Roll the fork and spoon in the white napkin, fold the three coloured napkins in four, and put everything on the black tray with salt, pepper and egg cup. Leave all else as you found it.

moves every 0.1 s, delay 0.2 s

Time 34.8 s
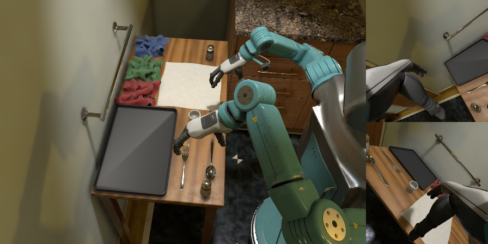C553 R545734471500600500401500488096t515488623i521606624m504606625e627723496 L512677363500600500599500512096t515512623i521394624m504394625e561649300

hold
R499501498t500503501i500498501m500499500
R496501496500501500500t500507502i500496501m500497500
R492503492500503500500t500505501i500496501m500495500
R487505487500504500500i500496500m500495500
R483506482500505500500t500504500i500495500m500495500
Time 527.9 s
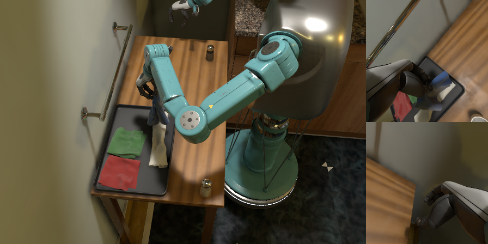C553 R494744583487599507412486545045t515516624i521577625m504577625e574662603 L474732454536593491590463478000t515455622i522444625m504445624e508688387

hold
L499501500
L496503500
L493505500500500501500
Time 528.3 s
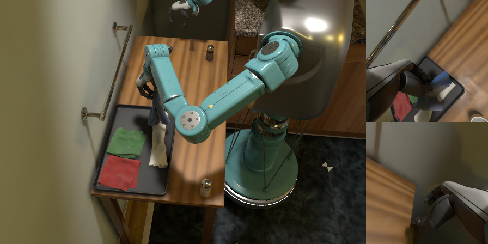C553 R494744583487599506412486545045t515516624i521577625m504577625e574662603 L474732454536593491590463478000t515455622i522444625m504445624e508688387

L490506500
L488508500501500502500
L487509500501500503500
L486509501501500503500
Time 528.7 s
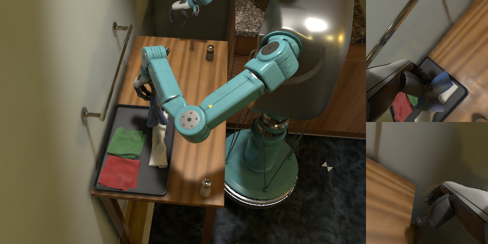C553 R494744583487599507412486545045t515516624i521577625m504577625e574662603 L470734454535593491591464478000t515455622i522444625m504445624e508688387

L486510501501499504500
L486510500501499504500
L486510500501499505500
L487510501501500505500
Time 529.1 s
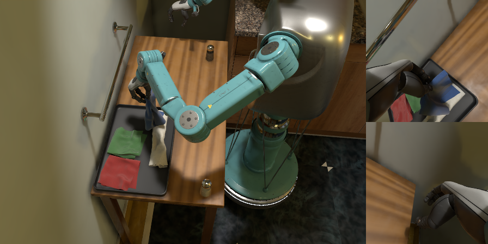C553 R494745583487599507412486545045t515516624i521577625m504577625e574662603 L464738455531595493592468479000t515455623i522444625m504445624e507690388

L487511501501500505500
L487511501501499506500
L487511501501499506500
L487511501501499505500
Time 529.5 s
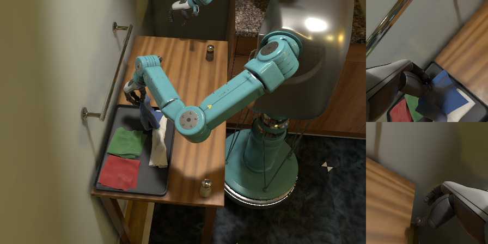C553 R494744583487599507412486545045t515516624i521577625m504577625e574662603 L458743455524597494594475479000t515455623i522444625m504445624e508691389

L487511501501499505500
L488512501501499505500
L489512501501499505500
L489512501501498505500
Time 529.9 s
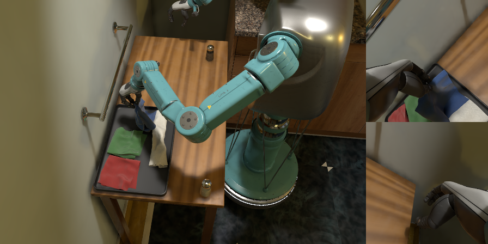C553 R494744583487599507412486545045t515516624i521577625m504577625e574662603 L453747456517598496596482480000t515455623i522444625m504445624e508694391

L489512501501498506500e501503502
L489513501501499505500
L490514501501499505500
L491515500501498504500
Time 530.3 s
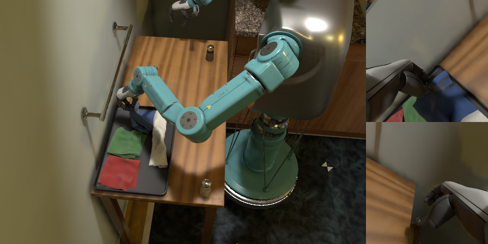C553 R494744583487599507412486545045t515516624i521577625m504577625e574662603 L448753456510599498598490482000t515455623i522444625m504445624e509696392

L492515500501498504500
L493515501501498504500
L493516501501498504500
L494516500500499504500
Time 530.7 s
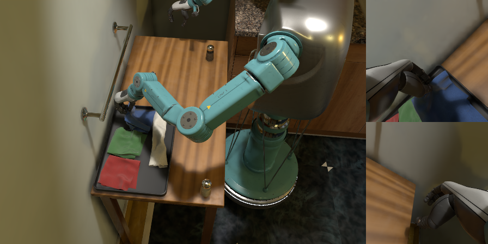C553 R494744583487599507412486545045t515516624i521577625m504577625e574662603 L444759456505600499599495484000t515455623i522444625m504445624e509698394

L495516500500499504500
L495515501501499503500
L496513500501498502500
L498509500500499502500
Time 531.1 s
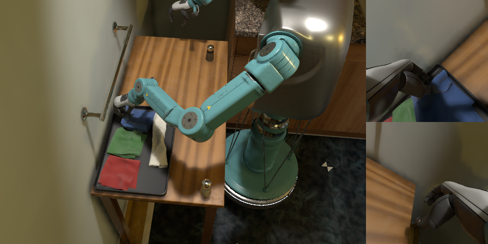C553 R494744583487599507412486545045t515516624i521577625m504577625e574662603 L441766457499600500599501486000t515455623i522444625m504445624e511702397

L499506500
L499504500500500501500
hold
hold
